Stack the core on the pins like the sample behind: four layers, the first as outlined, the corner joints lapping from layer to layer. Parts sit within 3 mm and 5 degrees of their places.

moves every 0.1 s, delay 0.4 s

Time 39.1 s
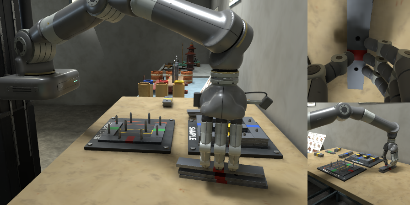C514 R536565397500600500473500404015t500479676i530518679m500518678r470518678e464472462

R474498548501498501500
R471498552501498501500
R470498555500497500500
R470497556500497500500
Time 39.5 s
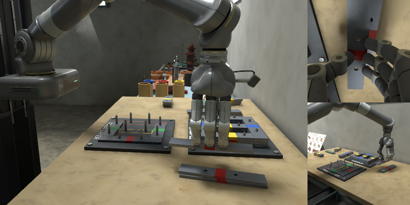C514 R530559410500600499475500403015t500479676i530518679m500518678r470518678e458453472

R470498555501498501500
R470499555501498501500
R470499555501497501500
R470498556
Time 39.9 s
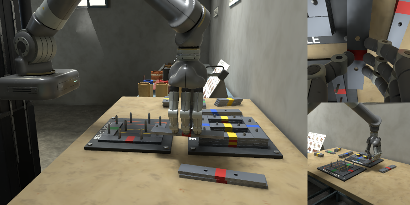C514 R518559433501600499479499402015t500479676i530518679m500518678r470518678e448436485

R470498555501498501500
R470498555500497501500
R471498553500497501500
R473498550501498501500
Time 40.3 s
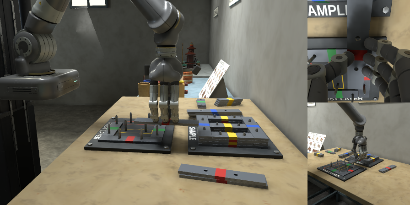C514 R505559458501600499482500402015t500479676i530518679m500518678r470518678e436425497

R477499541501498501500
R482499532
R489501520
R495504510
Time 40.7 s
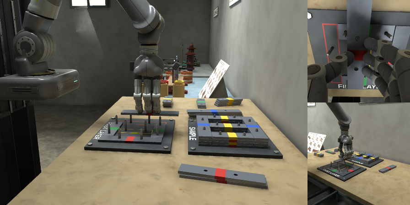C514 R492559483500600499486499401015t500479676i530518679m500518678r470518678e424419506

R499504503
hold
hold
hold
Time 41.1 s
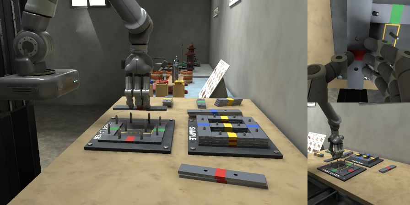C514 R485559495500600499487499401015t500479676i530518679m500518678r470518678e421417509

R500500499500499500500
R500502499
R499504500
R499506500
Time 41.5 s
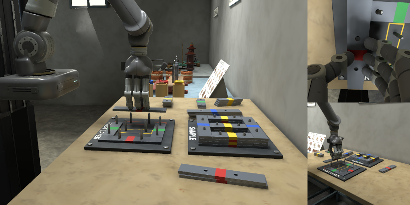C514 R485561495500600500487500401015t500479676i530518679m500518678r470518678e421417509

R500509500
R500511500
R500512500
R500513500
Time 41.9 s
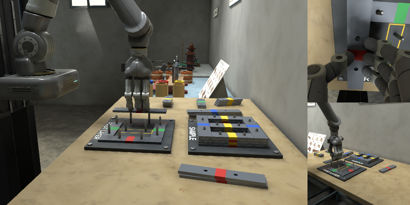C514 R485562495500600500488500401015t500479676i530518679m500518678r470518678e423418509

R500513501
R500512501
R499508501
R499503500
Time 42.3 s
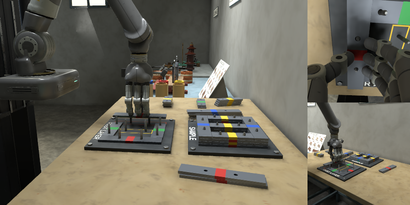C514 R486568495500600500488500401015t500479676i530518679m500518678r470518678e429420509

R500501500
hold
hold
Rt500519492i500490496m500490496r500490496
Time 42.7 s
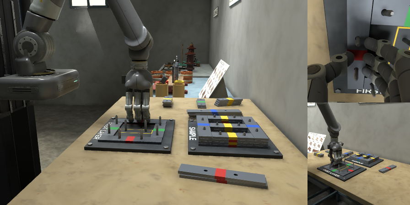C514 R486573495500600500488500401015t500479676i530518679m500518678r470518679e432422509

Rt500511496i500495498m500495498r500495498
Rt500501499i500501499m500501499r500501499
R499499501t500497500i500503500m500503500r500503500
R499493500i500503500m500503500r500503500
R500486500i500502500
R500477500m500501500r500501500
R501471502500499500500
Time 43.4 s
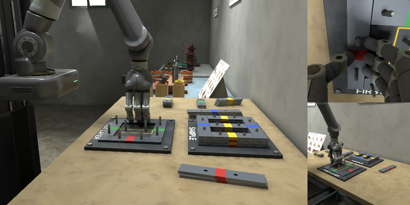C514 R486573496500600500488500401016t500480676i530519678m500519678r470519678e432422509

R503476508500495500500
R506486517500490500500
R511494531500484501500
R516498542500478501500
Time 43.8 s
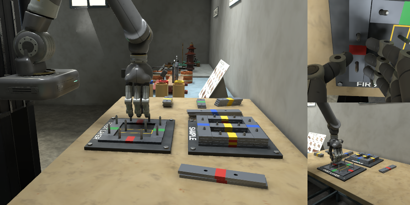C514 R486564496500600500489500401021t500477676i530521678m500521678r470521678e424418509

R519500551500472500500
R520501557501469500500
R521500559501468500500
R521500559500468500500
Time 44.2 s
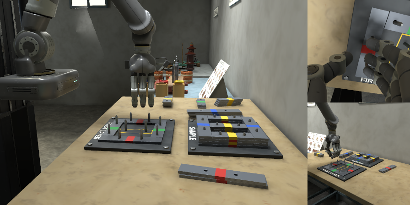C514 R491560509500600499513500401021t500477676i530521678m500521678r470521678e423418512

R521500558500468500500e521511512
R521500559501468499500
R521500558501468499500
R521500557501469500500
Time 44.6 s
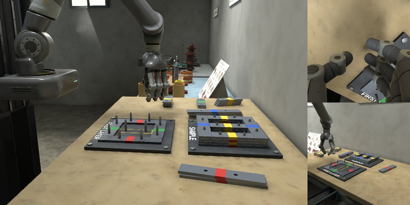C514 R500560534499600499558500419021t500477676i530521678m500521678r470521678e431422519

R519500553501472500500
R516500545501475500500
R512500534501481499500
R508500522501488499500
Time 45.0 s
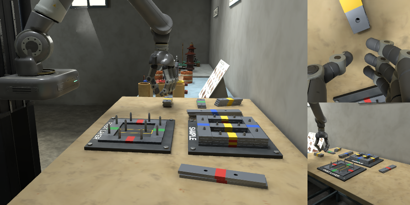C514 R510560560500600499590500456021t500477676i530521678m500521678r470521678e442429525

R504502510500494500500
R502503502
R500503500
hold
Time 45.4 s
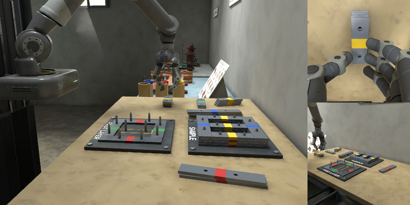C514 R516560576500600500599500485021t500477676i530521678m500521678r470521678e448435531

hold
hold
R501503499
R501508498
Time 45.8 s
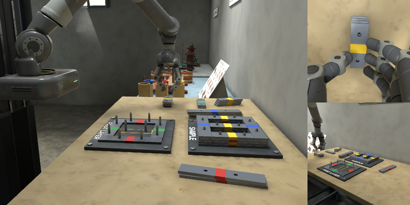C514 R516561577500600499599500487021t500477676i530521678m500521678r470521678e449436531

R501516498501501500500
R501521499
R500519499
R500512500
R500505500500500499500
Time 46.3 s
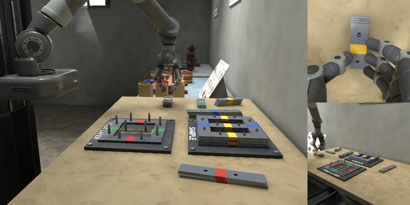C514 R517563576500600500599500486021t500477676i530521678m500521678r470521678e451437531

hold
hold
Rt500505500i500496500m500496500r500496500
Ri500495500m500495500r500495500
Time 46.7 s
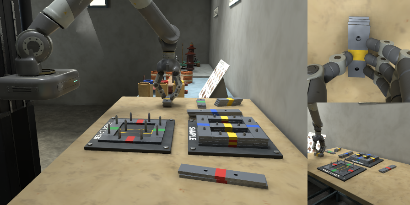C514 R517570576500600500599500486021t500477676i530521678m500521678r470521678e453439532

Rt500506500i500495500
Rt500505500i500500499m500500499r500495500
Rt500505498i500498499m500498499r500497499
Rt500512494i500493497m500493497r500493497
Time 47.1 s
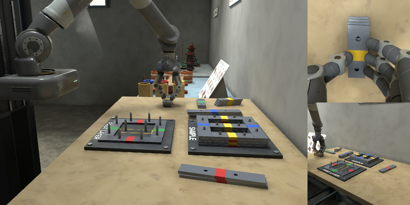C514 R517570576500600500599500486017t500479676i530519678m500519678r470519678e453439532

Rt500519491i500489497m500489497r500489496
Rt500522490i500488496m500488496r500488495
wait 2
R499496500
R499488499
R499477498500501500500
R498470495500502500500
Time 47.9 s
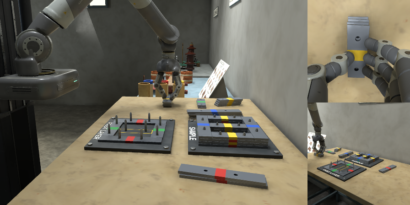C514 R517570576501600500599500486015t500480676i530518678m500518678r470518678e453439532

R496476485500506500500
R493486474500511500500
R488494461500517501500
R484498452500521501500
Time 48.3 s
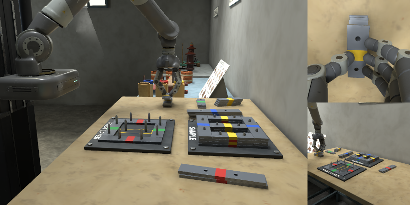C514 R516562575500600500599500484015t500480676i530518678m500518678r470518678e449435531

R482499444500523500500
R482499442500525500500
R482499441499525501500
R482499441499525501500
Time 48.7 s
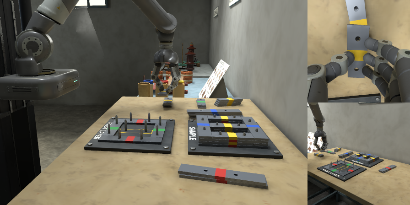C514 R511559559500600500592500461015t500480676i530518678m500518678r470518678e441428524

R482499441500526500500
R481498440500526500500
R481499441499525501500
R482499442499525501500
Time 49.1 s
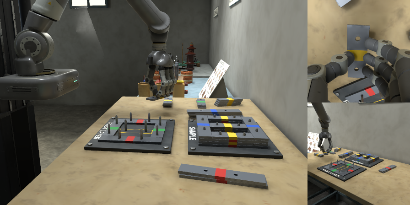C514 R503559533500600500570500429015t500480676i530518678m500518678r470518678e432422517

R482499441499525500500
R481499441500525500500
R482499443500524501500
R484499448499522501500
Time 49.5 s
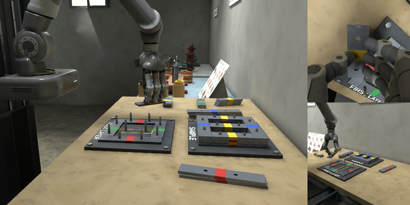C514 R494559507500600500537500407015t500480676i530518678m500518678r470518678e425419510

R487499459499518500500
R490500470499513500500
R495502482499507500500
R499505493499503500500
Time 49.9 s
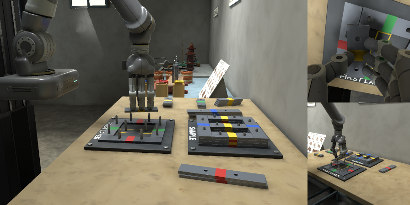C514 R486559482500600501501501400015t500480676i530518678m500518678r470518678e422418504

R500504498
hold
hold
hold
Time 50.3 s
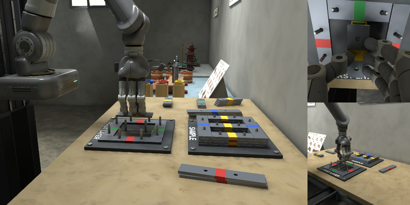C514 R483560473500600500487500401015t500480676i530518678m500518678r470518678e422418502

R500500501
R500502502500499500500
R499505501
R500507500
R500509500
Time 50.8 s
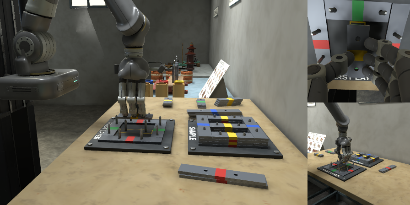C514 R483561473500600499487500401015t500480676i530518678m500518678r470518678e423418502

R500511500
R500513500
R500513500
R499514500
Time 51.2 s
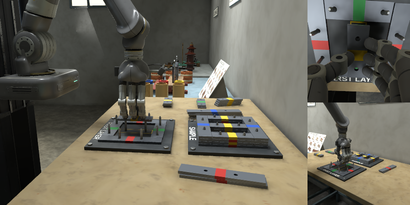C514 R483563473500600500488500401015t500480676i530518678m500518678r470518678e426419502

R500513500
R500509500
R500504500e502502494
Re500501495
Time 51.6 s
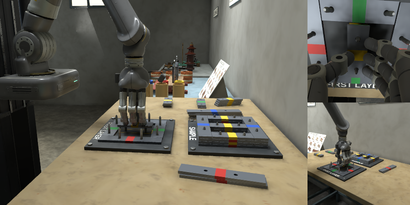C514 R483570473500600500488500401015t500480676i530518678m500518678r470518678e431422500

hold
hold
Rt500521491
Rt500516493i500492497m500492497r500492497
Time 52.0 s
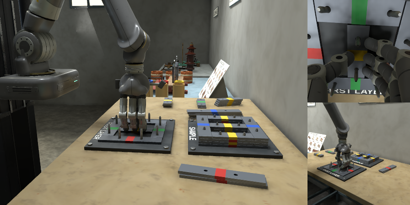C514 R483573473500600499488499401015t500480676i530518678m500518678r470518678e432423499

Rt500505498i500498499m500498499r500498499
R500499500t500498500i500502500m500502500r500502500
R500494500t500497500i500503500m500503500r500503500
R500487500t500496500
R500477500t500498500
R501471500
R505475504
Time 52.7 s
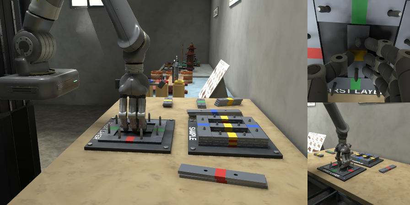C514 R483573473500600500488500401016t500479676i530519678m500519678r470519678e431422499

R512484508
R522493514501499501500
R532499520501498501500
R541501526500498500500
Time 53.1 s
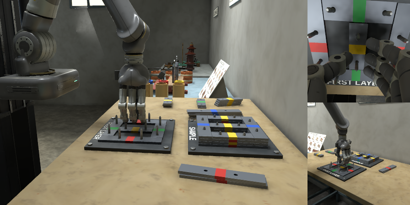C514 R483562473501600499488499401021t500477676i530521678m500521678r470521678e424418502

R547500531500498500500
R549500533500498500500
R550500533500498499500
R550500532500498499500
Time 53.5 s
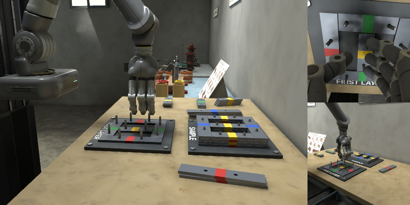C514 R495560480500600500490500401021t500477676i530521678m500521678r470521678e430421504

R550500532500498499500
R550500533500498499500
R550500533500497499500
R550500533
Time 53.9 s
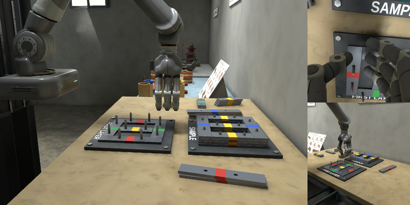C514 R517560495499600500493500400021t500477676i530521678m500521678r470521678e444429509

R548500531501498499500
R543500528501498499500
R537500524500498499500
R527500517
